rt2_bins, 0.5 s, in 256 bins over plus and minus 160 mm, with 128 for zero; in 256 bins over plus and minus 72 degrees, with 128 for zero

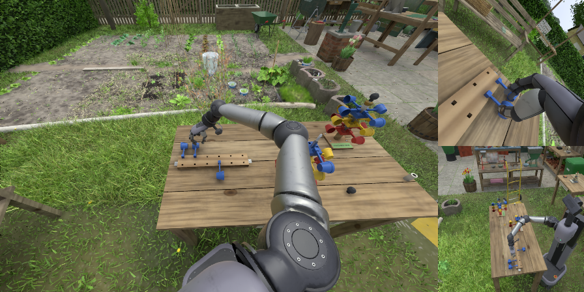R 562 -218 116, -6 4 -100, 52 85 0, 22, tips 12 22 104, 20 57 106, 5 56 105, -8 34 55. Base. Head -33 50. Camera 116 -44 645, 54 -35 -77, -54 -84 0

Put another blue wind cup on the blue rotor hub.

0 135 133 110 128 129 129 186 128 128 128 128 128 128 128 128 128 128 128 128 128 128 128 128 128
